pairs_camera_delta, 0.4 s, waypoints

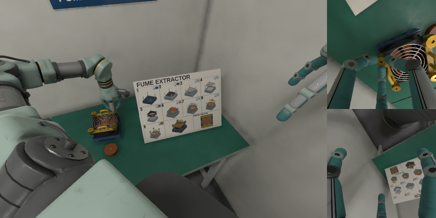R 307 -11 304, 0 69 72, -79 -45 43, 142, tips 0 -82 147, 71 41 147, -71 41 147. L -247 -1 745, 0 69 72, 28 69 -66, 17, tips 0 16 146, 14 -9 146, -15 -8 146. Base. Head 38 46. Camera 645, 0 -69 -72

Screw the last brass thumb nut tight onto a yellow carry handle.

R: rotation rx=+0.0 ry=+0.0 rz=+0.0 | L: position x=+1 y=+1 z=+1 rotation rx=-0.1 ry=+17.8 rz=+18.6 grip=-15 thumb thumb_x=+0 thumb_y=-5 thumb_z=-2 index index_x=-5 index_y=+3 index_z=-2 middle middle_x=+7 middle_y=+3 middle_z=-3 | base forward=+0 left=+0 turn_left=+0.0
